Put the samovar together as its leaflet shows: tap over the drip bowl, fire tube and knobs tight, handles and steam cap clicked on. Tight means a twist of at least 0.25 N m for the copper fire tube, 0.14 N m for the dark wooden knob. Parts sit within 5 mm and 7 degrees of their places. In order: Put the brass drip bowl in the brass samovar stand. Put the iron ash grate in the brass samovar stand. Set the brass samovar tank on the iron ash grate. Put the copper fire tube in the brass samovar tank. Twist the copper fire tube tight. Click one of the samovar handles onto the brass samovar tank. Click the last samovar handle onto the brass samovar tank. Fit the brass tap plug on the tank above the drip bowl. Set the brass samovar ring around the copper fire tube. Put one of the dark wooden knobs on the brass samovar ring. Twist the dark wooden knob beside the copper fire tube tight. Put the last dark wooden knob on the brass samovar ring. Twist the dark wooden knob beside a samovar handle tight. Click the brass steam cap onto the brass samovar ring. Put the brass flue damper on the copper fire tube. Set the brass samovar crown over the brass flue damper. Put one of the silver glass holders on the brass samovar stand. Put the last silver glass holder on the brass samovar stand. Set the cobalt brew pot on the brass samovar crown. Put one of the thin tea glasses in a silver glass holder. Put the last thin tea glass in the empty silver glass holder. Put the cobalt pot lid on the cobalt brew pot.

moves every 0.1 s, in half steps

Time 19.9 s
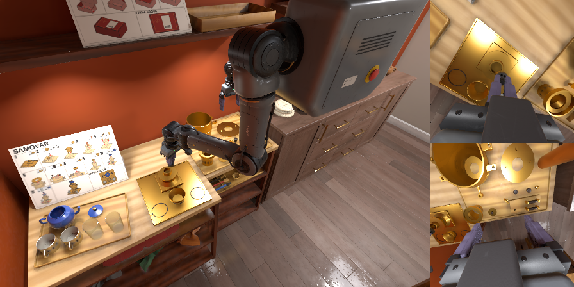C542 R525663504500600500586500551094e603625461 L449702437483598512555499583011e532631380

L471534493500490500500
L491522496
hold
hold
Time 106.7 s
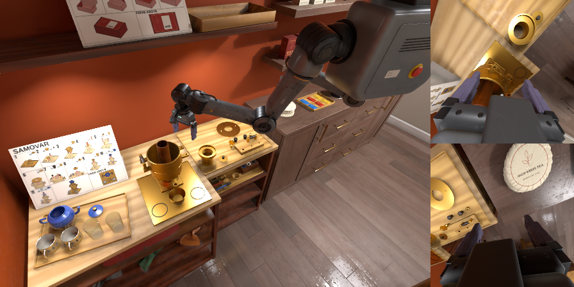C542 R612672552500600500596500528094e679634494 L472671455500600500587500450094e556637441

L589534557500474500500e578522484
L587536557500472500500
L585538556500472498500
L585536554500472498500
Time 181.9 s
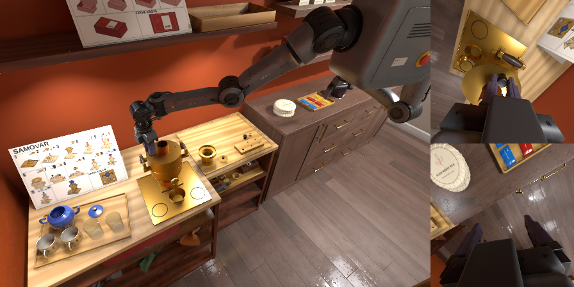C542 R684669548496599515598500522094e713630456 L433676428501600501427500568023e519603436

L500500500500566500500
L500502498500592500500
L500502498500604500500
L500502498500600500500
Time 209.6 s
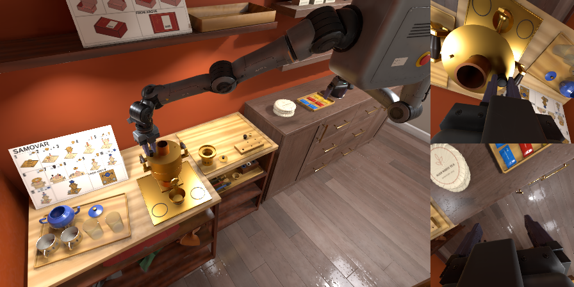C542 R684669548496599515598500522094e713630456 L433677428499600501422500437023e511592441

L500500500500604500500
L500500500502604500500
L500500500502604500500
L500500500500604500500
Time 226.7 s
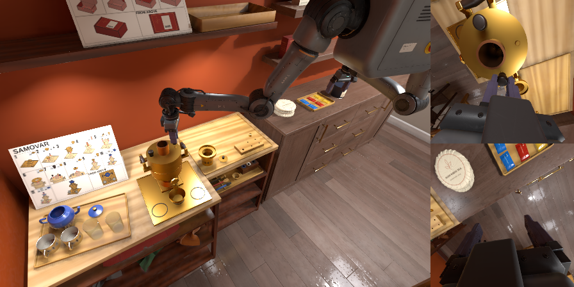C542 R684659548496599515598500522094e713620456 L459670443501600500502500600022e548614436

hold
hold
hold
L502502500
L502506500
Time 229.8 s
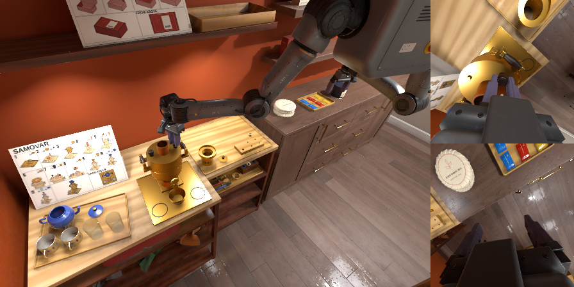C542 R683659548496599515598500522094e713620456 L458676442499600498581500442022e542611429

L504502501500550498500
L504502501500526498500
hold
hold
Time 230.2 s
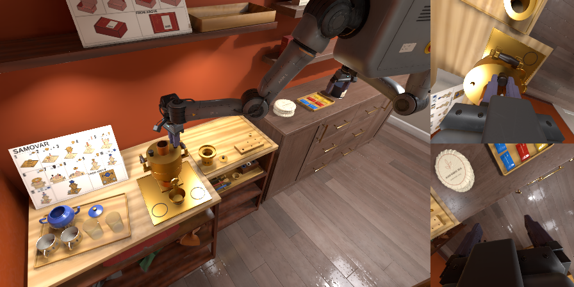C542 R683659548496599515598500522094e713620456 L458676442499600499570500428022e541610428

L502502500500500500500
hold
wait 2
L502500500500500500500
hold
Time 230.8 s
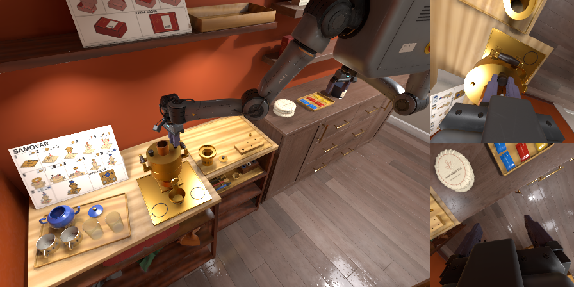C542 R684659548496599515598500522094e713620456 L458676442498600499569500427022e541610427

hold
hold
L500500500500498500510
L500500500500498500507
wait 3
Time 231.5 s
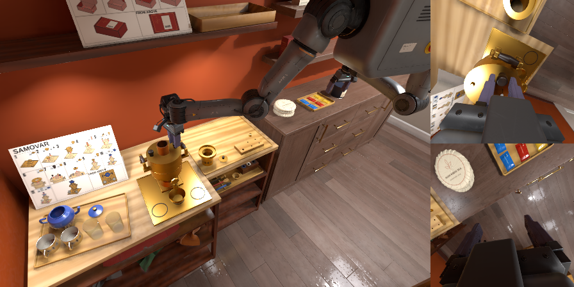C542 R684659548496599515598500522094e713620456 L459676442498600499569500427032e541610427

L502502500500484498500
L504502501500466498500
L504502501500442498500
L500500498500416500500
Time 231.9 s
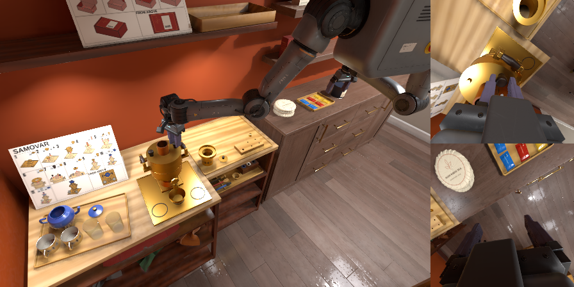C542 R684659548496599515598500522094e713620456 L459676442500600499585499447029e542611429

L500500500500398500500
L501500502500394500500
L501502502500394500500
L500500500498394500500
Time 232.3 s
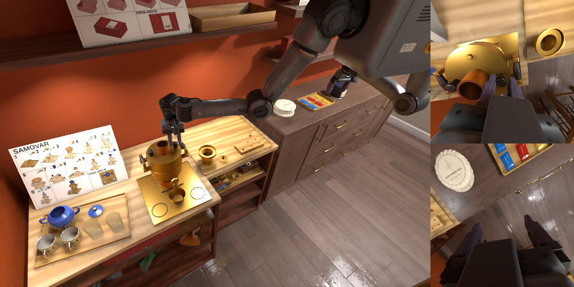C542 R684659548496599515598500522094e713620456 L459676443501600500597499525029e546613433

L500500500498394500500
L500500500500394500500
L500502500500394500500
L500502500500394500500
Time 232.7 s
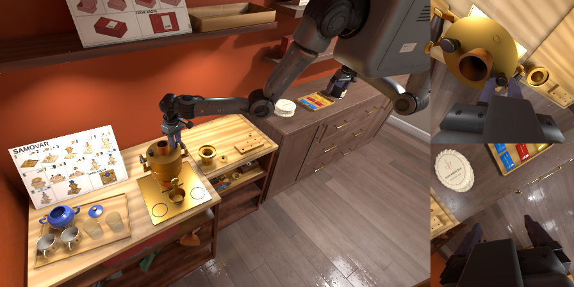C542 R684659548496599515598500522094e713620456 L459676442502600500548499588029e548614435

L500500502498396500500
L500500500498396500500
L500500500500394502500
L500500500500394500500
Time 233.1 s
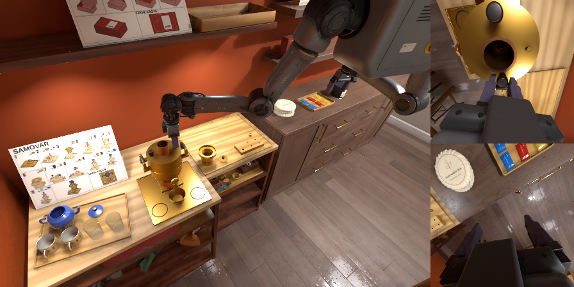C542 R684659548496599515598500522094e713620456 L459676443501600501469499595029e549614437

L500500500500394500500
L498500500498394500500
L500500500498394500500
L500500500500394500500
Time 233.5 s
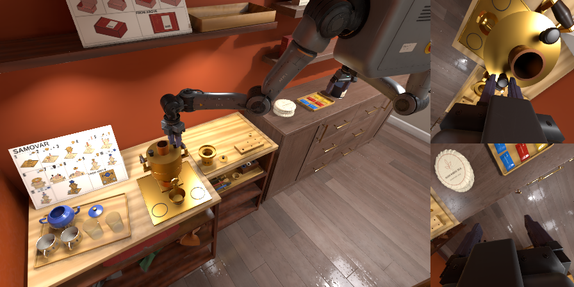C542 R684659548496599515598500522094e713620456 L459676443500600501409499542029e546613440

L500500500500396500500
L500500500500396500500
L500500500500422500500
L500500500498466500500
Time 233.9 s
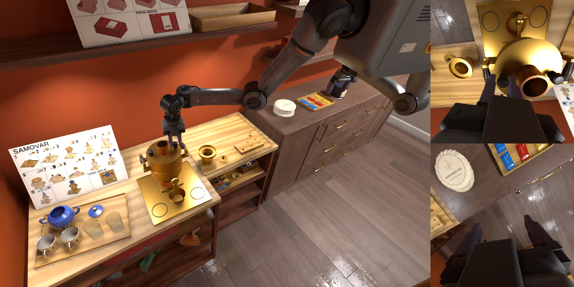C542 R684659548496599515598500522094e713620456 L459676443499600502404499470029e543611444

hold
hold
L500502500500500500484
hold
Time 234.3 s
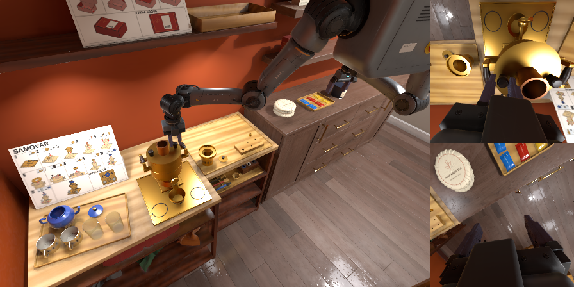C542 R684659548496599515598500522094e713620456 L459676443499600501406499467029e542610445

hold
hold
L504500501
hold
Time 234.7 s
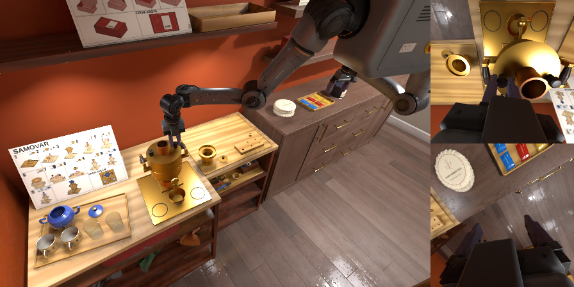C542 R683659548496599515598500522094e713620456 L459676442498600500406499467023e542610445

L504500501500506498500
L504500501500520498500
L504500501500540498500
L504500501500572498500
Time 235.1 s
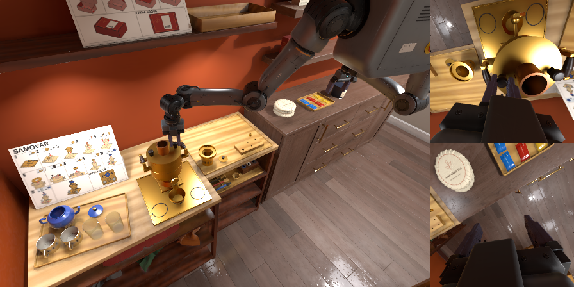C542 R683659548496599515598500522094e713620456 L459676442499600501401499490023e543611443

L504500501500596498500
L504500501500606498500
L504500501500608498500
L504500501500610498500
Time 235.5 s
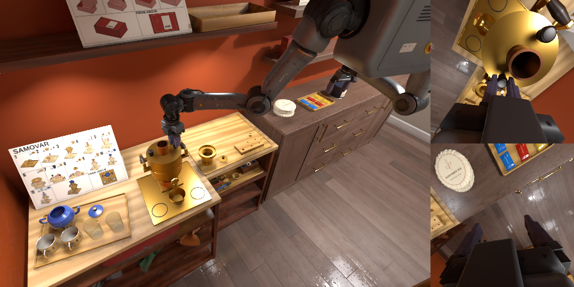C542 R684659548496599515598500522094e713620456 L459676442500600501423499564023e547613439

L506500501500610498500
L506500501500608500500
L506500501500608498500
L506500501499608498500
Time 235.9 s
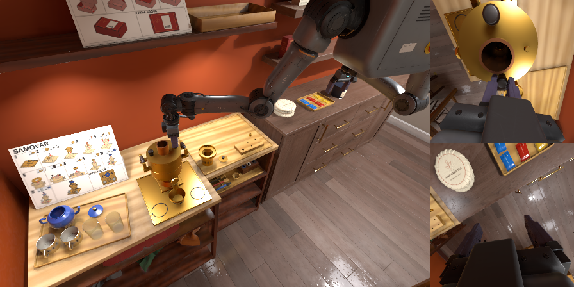C542 R683659548496599515598500522094e713620456 L459676443500600501494499600023e549614437

L506500501499610498500
L506500501500610498500
L504502499500608498500
L504502499499608498500
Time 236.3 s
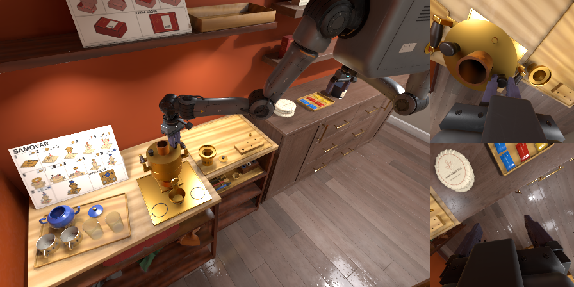C542 R684659548496599515598500522094e713620456 L459676443501600500569500572023e548614434

L504502499499608498500
L504502501500610498500
L504502499500610500500
L504502499500608500500
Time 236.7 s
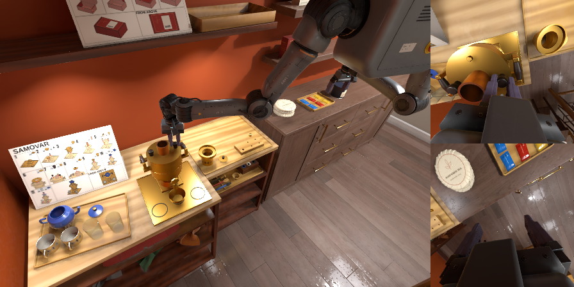C542 R683659548496599515598500522094e713620456 L459676443500600499600500499023e546613432

L504502499499608498500
L504502501499610498500
L504502501500598500500
L504502501500558500500
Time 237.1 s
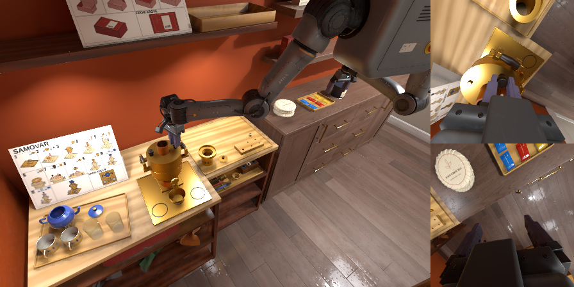C542 R683659548496599515598500522094e713620456 L459677442499600499573500432023e541611428

L504502501500520498500
hold
hold
L502500500500500500500
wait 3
L502500500500500500510
L502500500500500500507
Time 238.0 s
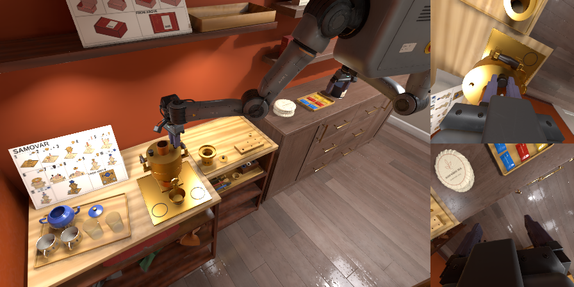C542 R684659548496599515598500522094e713620456 L459677442499600499570500428023e541610427

hold
hold
L498500500500496500500
L500500500500482498500
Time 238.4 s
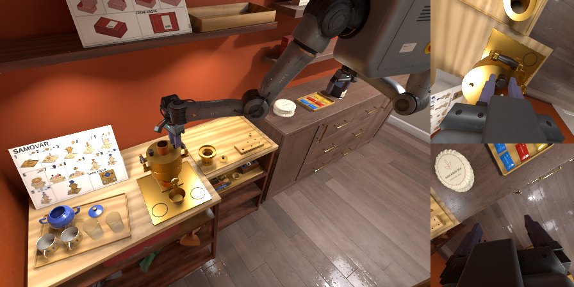C542 R684659548496599515598500522094e713620456 L459677442499600499571500429030e541610427

L502500500500464498500
L500500500500434500500
L500500500500408500500
L502500500500396500500
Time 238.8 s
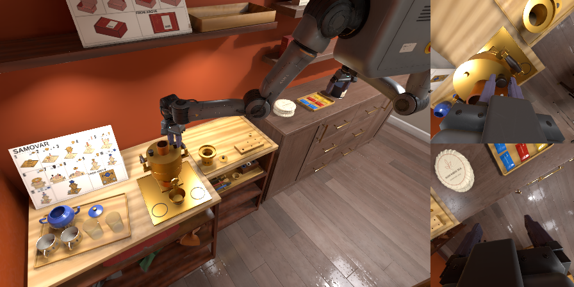C542 R684659548496599515598500522094e713620456 L459677442501600499595499470030e544612430

L502500500498394500500
L500500500498394500500
L500500500500394502500
L500500500500394502500
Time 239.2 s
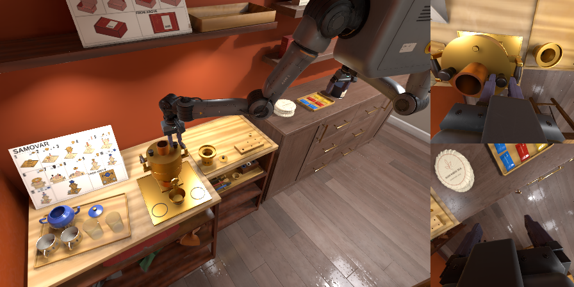C542 R684659548496599515598500522094e713620456 L459677442501600500587499549030e547614433

L500502500500394500500
L500500502500396500500
L500500502498396500500
L500500500500394500500
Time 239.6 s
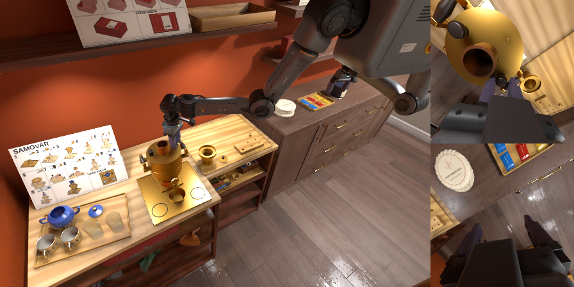C542 R684659548496599515598500522094e713620456 L459677443501600500524499597030e549614435

L500498500500394500500
L500500500500394500500
L498500500500394500500
L500500500500394500500
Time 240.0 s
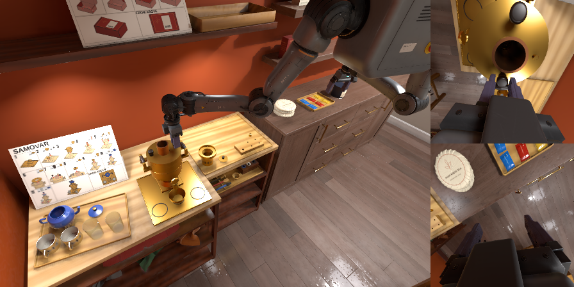C542 R684659548496599515598500522094e713620456 L459677443501600502454499589030e548614438

L500500500500394500500
L500500500498394500500
L498500500499394498500
L498500501500396500500
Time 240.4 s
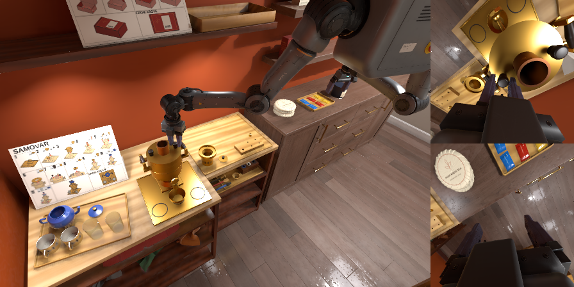C542 R684659548496599515598500522094e713620456 L459677443500600501401500516030e545612441

L500500500500400500500
L502500500500436500500
L500500500498478500500
hold
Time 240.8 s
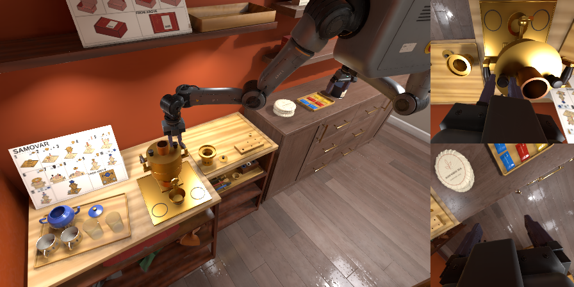C542 R684659548496599515598500522094e713620456 L459677443499600501405499467030e542610445

hold
L500498500500500500483
hold
hold
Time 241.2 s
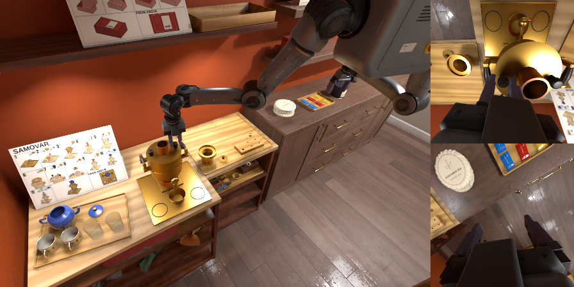C542 R684659548496599515598500522094e713620456 L459677443499600501406499467030e542610445

hold
hold
L504502501
L504502501500502500500
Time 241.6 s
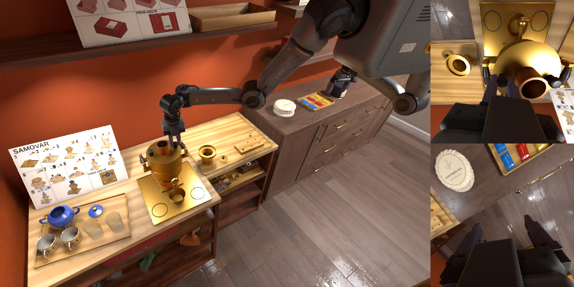C542 R683659548496599515598500522094e713620456 L459676443499600501405499467023e542610445

L504502501500516500500
L504502501500536498500
L504502501500566498500
L504502501500594498500
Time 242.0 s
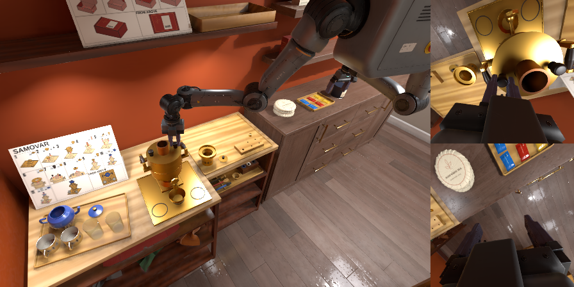C542 R684659548496599515598500522094e713620456 L459676443499600501400499505023e544611443

L504502501500606498500
L504502501500608498500
L504502501500608500500
L504502501500608500500
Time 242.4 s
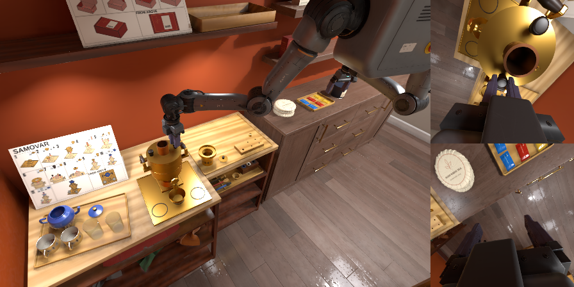C542 R684659548496599515598500522094e713620456 L459677443500600501435499576023e547614439

L504502501500608498500
L504502501500608498500
L504502501500608500500
L504502501500608500500
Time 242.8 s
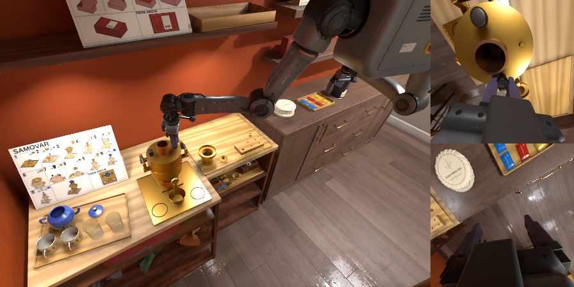C542 R683659548496599515598500522094e713620456 L459677443501600501511499599023e549614436

L504502501499610498500
L504502501499610498500
L504502501500608500500
L504502501500608500500
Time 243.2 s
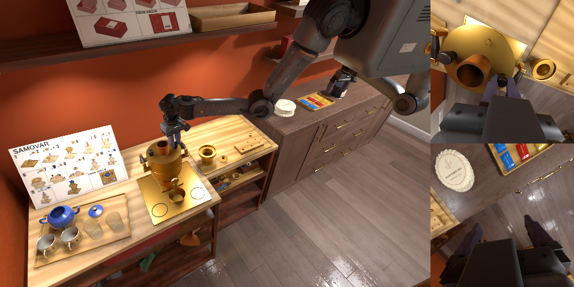C542 R683659548496599515598500522094e713620456 L459677442501600500580500560023e548614434

L504502501500608498500
L504502501500608498500
L504502501500608500500
L504502501500608500500
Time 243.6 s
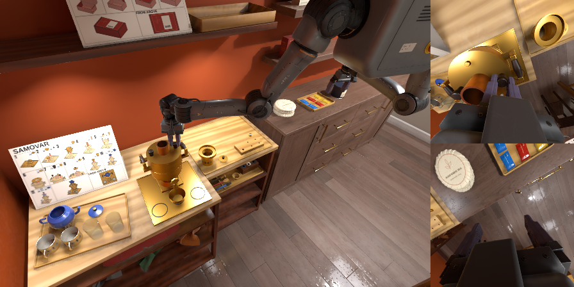C542 R683659548496599515598500522094e713620456 L459677442500600499598500482023e545613431

L504502501498610500500
L504504501498604500500
L504502501500566498500
L504502501500524498500
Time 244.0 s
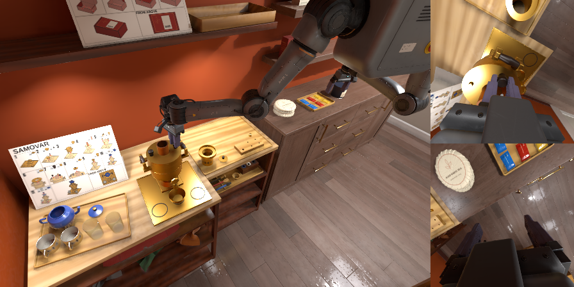C542 R683659548496599515598500522094e713620456 L459677442499600499571500430023e541610427

hold
hold
L502500500500500500500
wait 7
L500500500500500500510
L500500500500500500507
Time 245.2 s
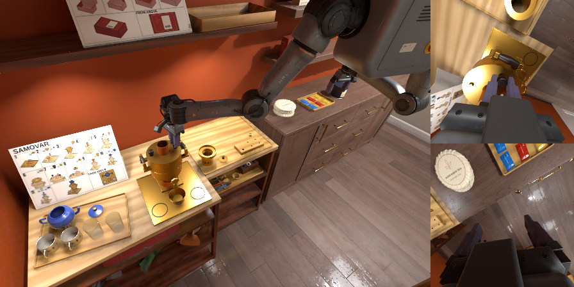C542 R684659548496599515598500522094e713620456 L459677442498600498570500429023e541610427

hold
hold
L500500500500496500500
L502502500500482498500
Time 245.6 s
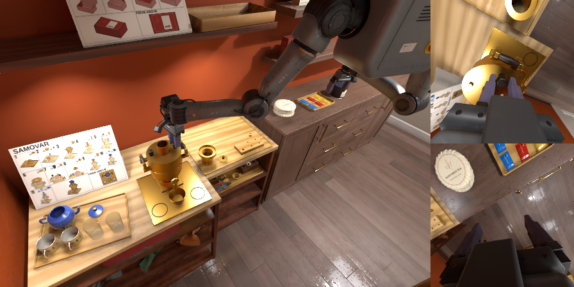C542 R684659548496599515598500522094e713620456 L459677442499600498572500431030e541610427

L504502501500462498500
L504502501500432498500
L502500500500406500500
L500500500500396500500
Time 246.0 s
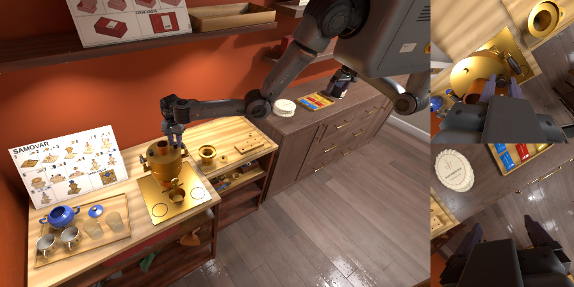C542 R684659548496599515598500522094e713620456 L459677442501600499598499482030e544612430

L500500500500394500500
L500500500498394500500
L500500500498394500500
L500500502500396502500
